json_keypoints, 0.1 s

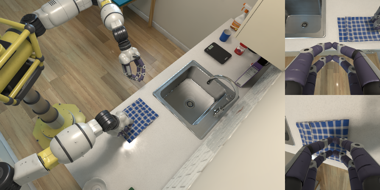R 827 -51 966, 19 31 -93, -47 -80 -36, 0, tips 30 -10 235, 29 11 235, -29 11 234, -29 -12 234. L 804 310 1030, 51 -34 -79, -54 -84 2, 0, tips 30 9 234, 29 -13 234, -29 -11 234, -29 11 234. Camera 961 -420 2160, -6 47 -88, 96 28 8
{"right": {"points": [804.7, -88.3, 1078.2, 832.2, -43.1, 970.0, 822.8, -59.2, 962.8], "thumb": [29.7, -10.4, 234.9], "index": [29.5, 11.3, 235.4], "middle": [-29.5, 10.7, 234.2], "ring": [-29.5, -11.8, 234.1]}, "left": {"points": [742.6, 350.6, 1125.2, 798.2, 301.3, 1030.4, 808.9, 318.2, 1030.1], "thumb": [29.7, 9.5, 234.0], "index": [29.5, -13.1, 234.2], "middle": [-29.5, -11.2, 234.2], "ring": [-29.5, 11.3, 234.2]}}

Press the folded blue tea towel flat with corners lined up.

{"right": {"points": [804.4, -97.4, 1074.2, 834.3, -47.2, 968.9, 825.1, -63.0, 960.7], "thumb": [29.7, -7.2, 233.0], "index": [29.5, 5.3, 232.7], "middle": [-29.5, 7.1, 232.5], "ring": [-29.5, -9.3, 233.0]}, "left": {"points": [769.8, 304.0, 1122.0, 824.6, 252.5, 1027.9, 836.0, 269.4, 1027.5], "thumb": [29.7, 7.1, 232.9], "index": [29.5, -10.8, 233.2], "middle": [-29.5, -7.8, 232.6], "ring": [-29.5, 8.6, 233.2]}}
